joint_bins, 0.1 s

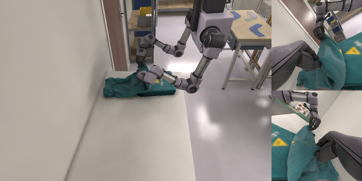R joints 11 4 114 58 -92 -49, 479 -114 967, 13 35 -93, 32 87 38, 0, tips 16 47 120, 22 62 127, 5 58 126, -11 54 123, -29 52 109. L joints 11 4 114 57 -93 -49, 480 111 968, 12 -35 -93, -32 87 -37, 0, tips 14 -39 125, 21 -54 127, 5 -53 127, -11 -48 122, -28 -48 109. Torso joints 504. Base. Camera 516 1218 1868, 2 -74 -67, -100 3 -6

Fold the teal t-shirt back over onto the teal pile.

129 128 127 128 128 128 0 128 128 128 128 128 128 128 128 128 128 128 128 128 128 128 128 128 127 128 128 128 0 128 128 128 128 128 128 128 128 128 128 128 128 128 128 128 128 128 128 128
